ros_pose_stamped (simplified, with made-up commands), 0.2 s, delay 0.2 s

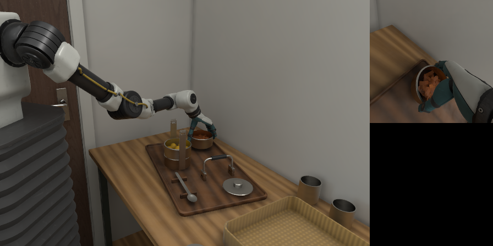R 583 -496 858, -6 4 -100, 77 -63 -7, 96, tips 16 -12 122, 21 111 120, 4 110 124, -13 107 121, -28 104 103. Base. Camera -659 -775 1434, 89 25 -37, 28 -96 2
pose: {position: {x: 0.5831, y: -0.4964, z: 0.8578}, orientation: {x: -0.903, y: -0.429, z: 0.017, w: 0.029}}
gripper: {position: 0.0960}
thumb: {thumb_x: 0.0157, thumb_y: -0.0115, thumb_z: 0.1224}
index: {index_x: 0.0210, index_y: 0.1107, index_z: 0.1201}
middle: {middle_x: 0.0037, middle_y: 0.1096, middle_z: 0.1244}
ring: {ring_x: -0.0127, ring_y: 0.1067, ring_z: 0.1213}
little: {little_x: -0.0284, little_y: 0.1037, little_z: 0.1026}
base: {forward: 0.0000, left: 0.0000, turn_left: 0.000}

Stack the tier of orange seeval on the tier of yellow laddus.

pose: {position: {x: 0.5454, y: -0.4930, z: 0.9493}, orientation: {x: -0.919, y: -0.392, z: 0.016, w: 0.030}}
gripper: {position: 0.0929}
thumb: {thumb_x: 0.0142, thumb_y: 0.0028, thumb_z: 0.1253}
index: {index_x: 0.0207, index_y: 0.1042, index_z: 0.1220}
middle: {middle_x: 0.0046, middle_y: 0.0953, middle_z: 0.1263}
ring: {ring_x: -0.0126, ring_y: 0.1039, ring_z: 0.1222}
little: {little_x: -0.0284, little_y: 0.1037, little_z: 0.1028}
base: {forward: 0.0001, left: 0.0000, turn_left: 0.001}
